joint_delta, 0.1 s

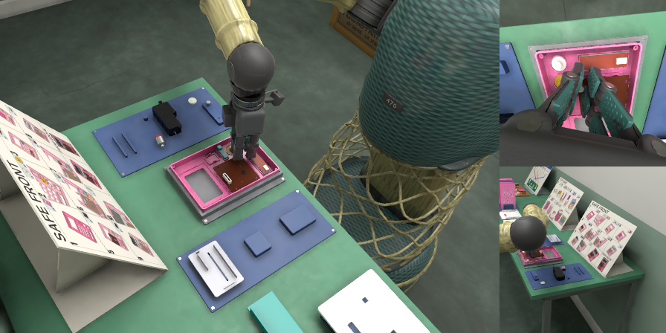R joints 119 42 68 124 -73 -77 -81, 581 -98 43, -1 0 -100, 39 92 0, 10. Torso joints 443. Camera 1017 394 799, -43 -46 -78, -79 60 8

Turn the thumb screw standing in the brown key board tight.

R520485474493511519753498 T499
